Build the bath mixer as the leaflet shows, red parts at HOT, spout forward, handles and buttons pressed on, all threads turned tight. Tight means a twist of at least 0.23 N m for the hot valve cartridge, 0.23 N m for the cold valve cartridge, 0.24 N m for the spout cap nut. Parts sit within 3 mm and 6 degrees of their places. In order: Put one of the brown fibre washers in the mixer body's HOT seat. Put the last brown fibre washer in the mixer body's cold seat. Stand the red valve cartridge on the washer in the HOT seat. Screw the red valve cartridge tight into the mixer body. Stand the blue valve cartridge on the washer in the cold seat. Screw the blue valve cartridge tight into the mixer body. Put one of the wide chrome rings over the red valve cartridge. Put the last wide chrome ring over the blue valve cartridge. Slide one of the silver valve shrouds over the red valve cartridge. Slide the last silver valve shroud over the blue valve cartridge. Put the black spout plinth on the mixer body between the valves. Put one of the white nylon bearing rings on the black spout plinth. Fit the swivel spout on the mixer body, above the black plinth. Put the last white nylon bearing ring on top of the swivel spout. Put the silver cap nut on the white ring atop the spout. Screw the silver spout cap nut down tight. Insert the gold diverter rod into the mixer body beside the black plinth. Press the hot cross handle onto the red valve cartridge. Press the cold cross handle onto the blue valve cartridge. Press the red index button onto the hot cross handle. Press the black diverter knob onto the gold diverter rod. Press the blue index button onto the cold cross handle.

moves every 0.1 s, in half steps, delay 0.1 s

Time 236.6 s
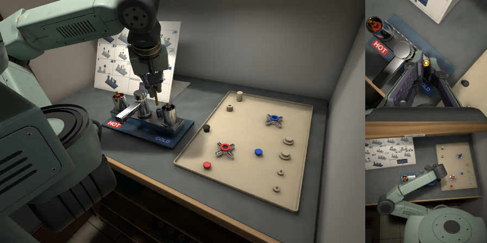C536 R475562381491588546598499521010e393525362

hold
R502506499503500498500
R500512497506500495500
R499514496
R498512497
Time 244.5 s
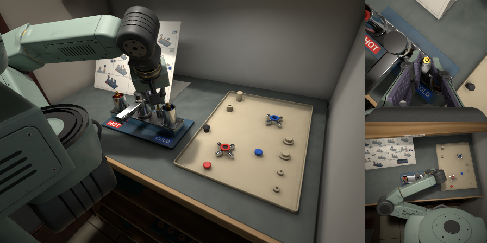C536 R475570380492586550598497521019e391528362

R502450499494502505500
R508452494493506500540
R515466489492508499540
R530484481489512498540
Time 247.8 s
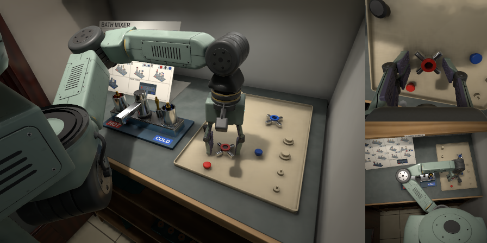C536 R520592349500600500596500473056e438534387

hold
hold
hold
hold
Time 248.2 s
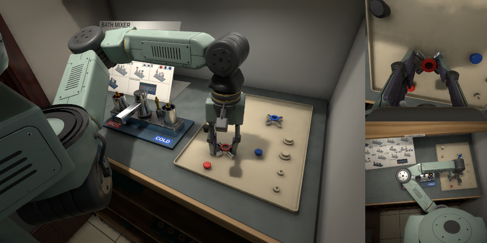C536 R520592349500600500596500473041e438534387

hold
hold
hold
R497486502500498500500
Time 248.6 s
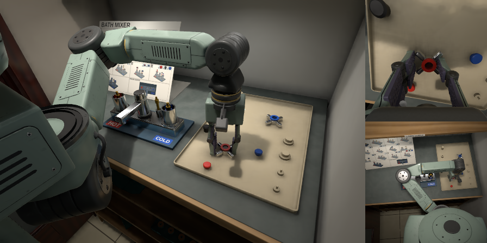C536 R520592349500600500596500473040e438534387

R489470505500496500500
R475454513500492500500
R460446524500488500500
R444438535500486500500
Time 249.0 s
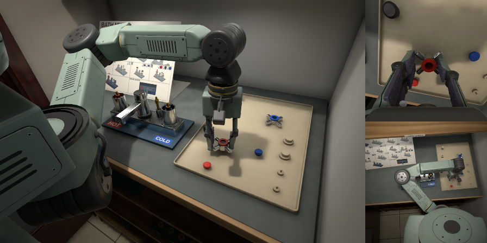C536 R517585350501600500597499477040e431531385

R432434542500486500500
R427432545498484501500
R427434545500484503500
R428440544500484503500
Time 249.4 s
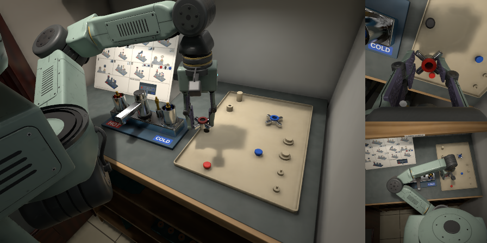C536 R502571360501600499599499488040e414531379

R427450543501486502500e431492459
R419462548501484502500e417480439
R413474553501484502500e418490438
R408480557500484500500e422494433
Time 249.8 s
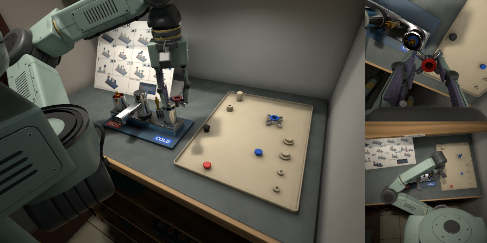C536 R486562369501600500600499500040e398529368

R406484558500484500500e427494429
R406488555500484503500e440484427
R408490557500484503500e450484430
R404492559501484502500e455500441
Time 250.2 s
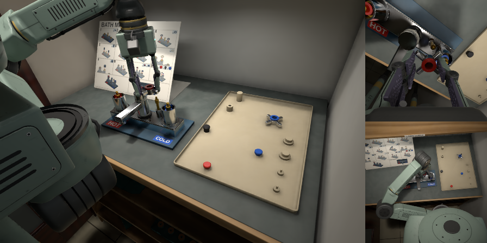C536 R466558381501600499599499511040e384527353

R408496557501484502500e464498447
R417498550501486502500e474488450
R428498544501488502500e480492462
R444502535503490500500e485506479
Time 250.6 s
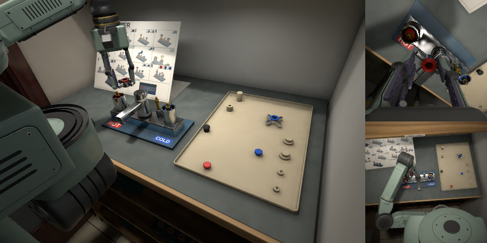C536 R447557393500600499598500522040e377526343

R460512526500490500500e489512488
R474518516
R487520509501496502500
R497514502
